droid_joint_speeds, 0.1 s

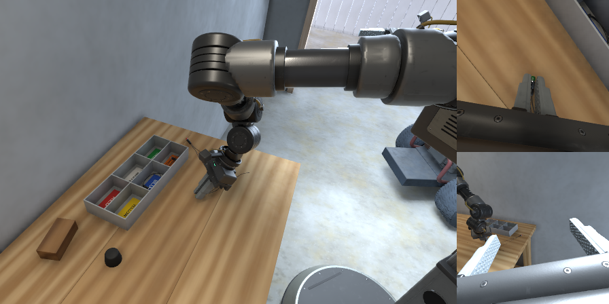R joints 29 26 -27 135 -46 -25 -126, 464 -17 366, 45 89 -7, 88 -43 22, 110. L joints 77 55 -127 104 -71 -41 53, 366 549 24, 4 54 -84, 100 -9 -1, 8. Torso joints 870. Camera -147 774 673, 65 -38 -66, -43 -90 10

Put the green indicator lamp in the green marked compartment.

[0.00, 0.00, 0.00, 0.00, 0.00, 0.00, 0.00, 0.00, 0.35, 0.26, -0.06, 0.41, -0.06, -0.21, -0.42, 0.95, 0.000]
